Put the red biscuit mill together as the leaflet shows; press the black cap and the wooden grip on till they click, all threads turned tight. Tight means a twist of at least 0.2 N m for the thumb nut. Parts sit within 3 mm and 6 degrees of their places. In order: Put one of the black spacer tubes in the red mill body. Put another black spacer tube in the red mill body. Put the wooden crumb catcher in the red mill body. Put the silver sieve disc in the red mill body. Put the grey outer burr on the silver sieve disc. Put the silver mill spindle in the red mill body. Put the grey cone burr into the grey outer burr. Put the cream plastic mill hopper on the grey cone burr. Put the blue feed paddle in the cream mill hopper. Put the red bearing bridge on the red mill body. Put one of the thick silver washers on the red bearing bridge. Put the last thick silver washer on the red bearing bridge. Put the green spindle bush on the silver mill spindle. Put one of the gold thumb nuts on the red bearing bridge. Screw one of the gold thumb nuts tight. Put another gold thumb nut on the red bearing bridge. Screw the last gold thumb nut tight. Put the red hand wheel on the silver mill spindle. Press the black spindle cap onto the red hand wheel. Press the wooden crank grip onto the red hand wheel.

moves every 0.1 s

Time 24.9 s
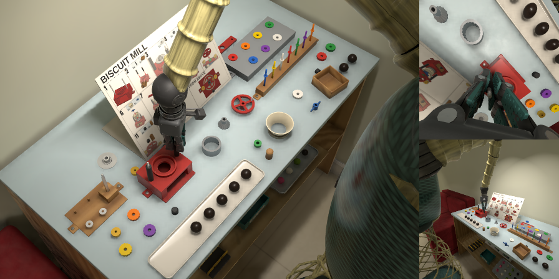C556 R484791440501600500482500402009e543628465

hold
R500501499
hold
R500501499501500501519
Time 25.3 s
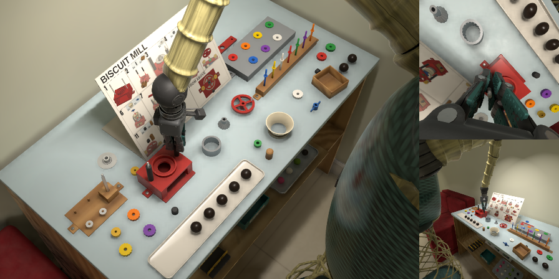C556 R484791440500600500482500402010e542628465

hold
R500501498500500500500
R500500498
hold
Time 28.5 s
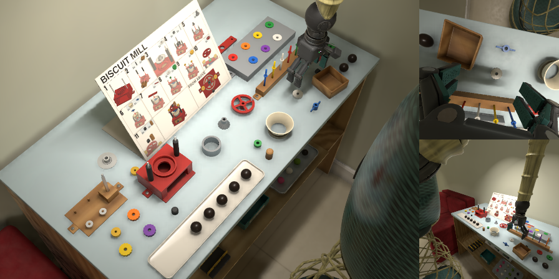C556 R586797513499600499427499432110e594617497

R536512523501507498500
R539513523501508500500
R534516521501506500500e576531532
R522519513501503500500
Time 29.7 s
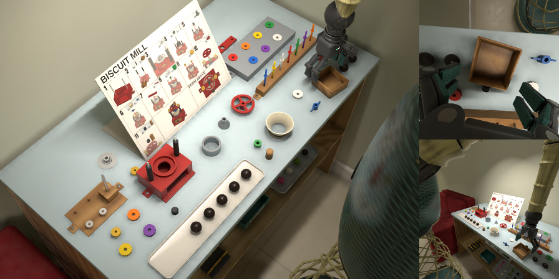C556 R602806524500600499421500439110e609626508

hold
hold
hold
hold
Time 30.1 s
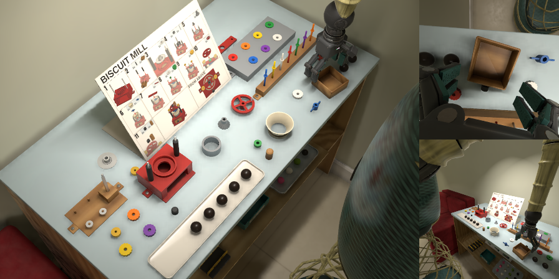C556 R602806524500600500421500439110e609626508

hold
hold
hold
hold
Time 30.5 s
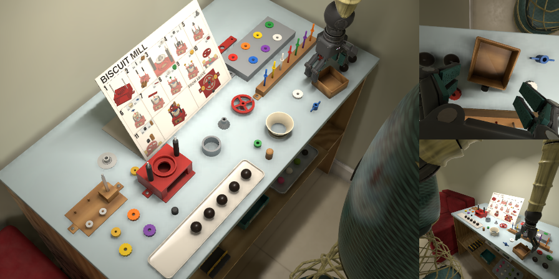C556 R601806524500600500421500439110e609626508

hold
hold
hold
hold
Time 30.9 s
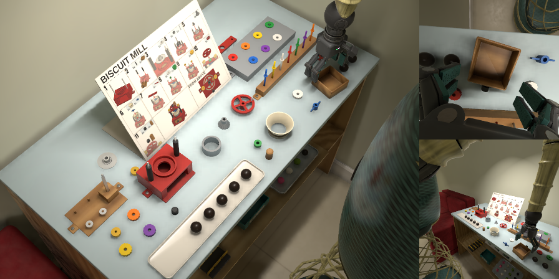C556 R602806524500600500421500439110e609626508

hold
R500507497500499500487
R501514496
R501519496501499500500e528531520
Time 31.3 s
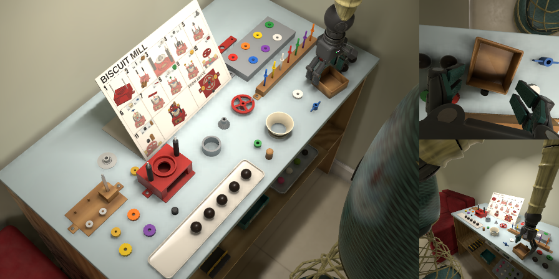C556 R602809524500600499421500438097e608629509

R499519497501499500500e525531519
R499513496
hold
hold
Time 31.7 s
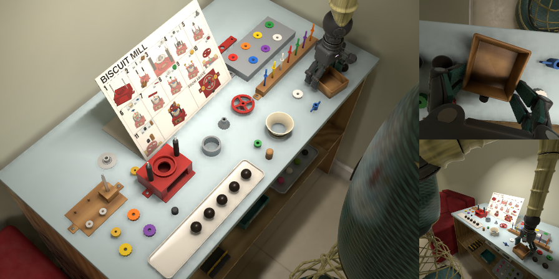C556 R602813524500600499422500438097e599633508

R500501496
R498501496500500500460
R498501496500500500460
R500501496501500500460
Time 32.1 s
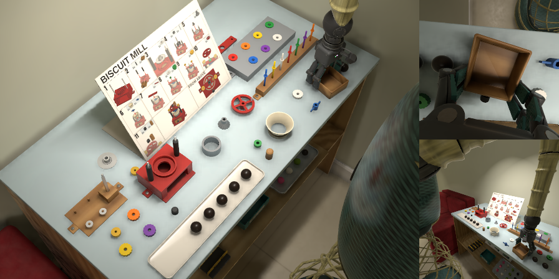C556 R602813524500600499422500438083e601633509

R500502496501500500460
R499502495500500500490
R499502496500500500490
R500502497500500500490e566515522
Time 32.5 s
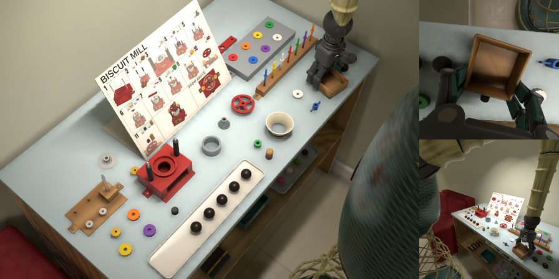C556 R602813524500600499422500438082e600633509

Re572517523
R499502496e582520525
Re593522526
Re593524524
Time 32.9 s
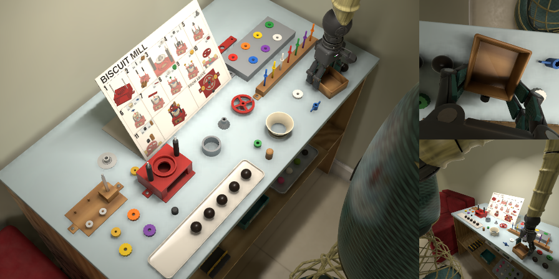C556 R602813524501600499422500437082e611634512

R500500496e589524520
R499489496e580515512
R497475496501500500500e564500503
R495465493501501500500e550490497
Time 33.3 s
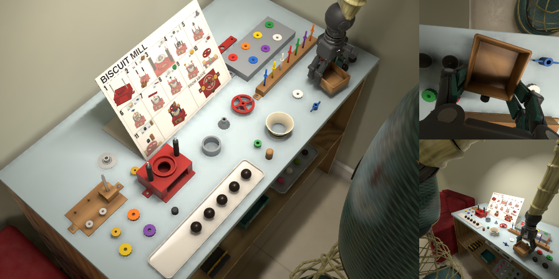C556 R602806524500600499422499438082e630631513

R492464489501503500500
R487476484501509499500
R483489480500514499500
R478497476500517499500
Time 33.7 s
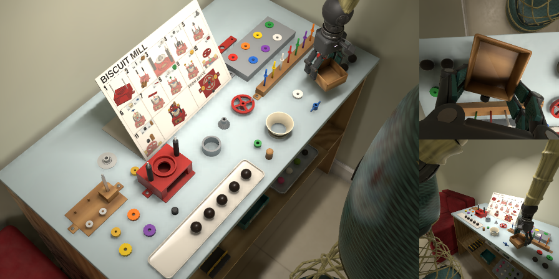C556 R597796517500600500413500451082e625621508

R476499473500519500500
R476500471500519500500e495512505
R477501470500519500500e517517512
R478502470501519500500e526520516
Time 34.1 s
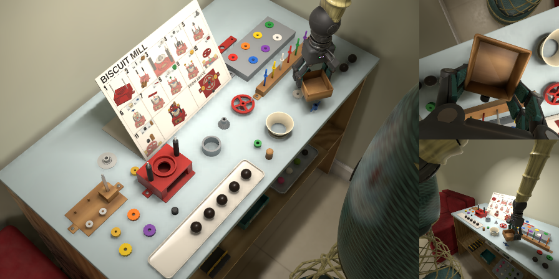C556 R588796507501600499403501474082e612619505

R478502473501519501500e521519514
R478502472500519501500e512517511
R477501470499519500500e505515509
R476501470499519499500e497512506
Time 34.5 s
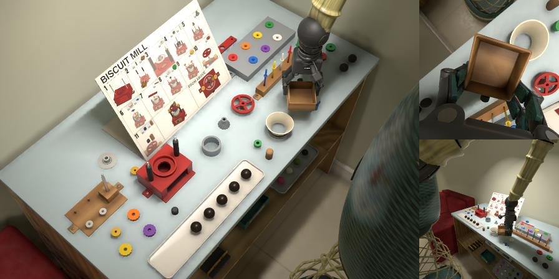C556 R577796495500600500400500507082e614624508

R477502471500519500500e499513507
R478502472500519500500e507516510
R478501472500518501500e508517510
R477501472499518501500e507517509
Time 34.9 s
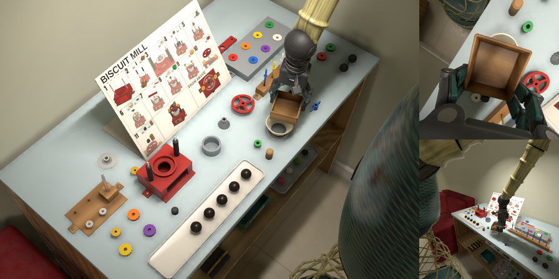C556 R567796483500600501406500534082e608629509

R476501472499519500500e507517509
R477501472500519500500e506517509
R477501473500519500500e506516509
R477501473500519500500e505516508
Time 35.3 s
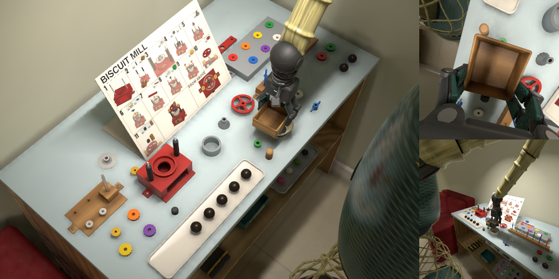C556 R558796473501600501418500557082e602635510

R476501473500518500500
R476500473500518501500
R476500473499519501500
R477501473499519500500
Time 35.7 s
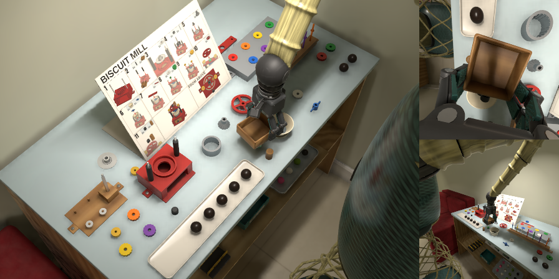C556 R547796460501600500440501580082e593641509

R477501474500519500500
R477501474500519501500
R476500474500519501500
R476500474500518500500
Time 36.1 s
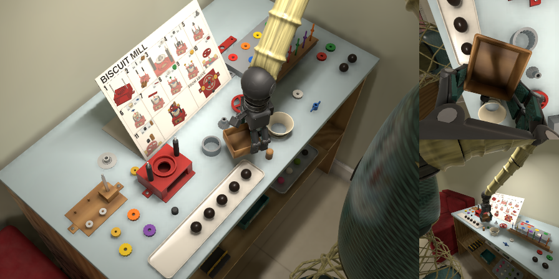C556 R539796450500600500462500593082e582646506

R477501474500518500500e503514506
R477501474500519500500
R477501474500519500500
R476500474500518501500
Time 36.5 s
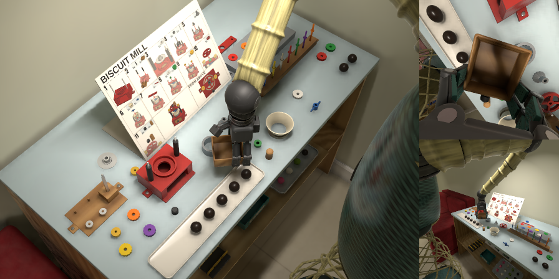C556 R528796438501600500493500600082e571651502

R477500474500518501500
R477500475500518500500
R479501476500517500500
R480501477500516501500
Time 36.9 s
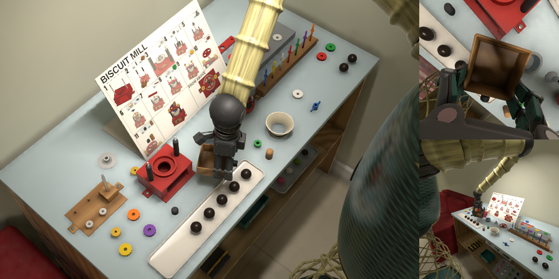C556 R519796428501600500517500599082e561655497

R480501478500515501500
R480502477500516500500
R479502477500518500500
R480502476500518500500e502510505
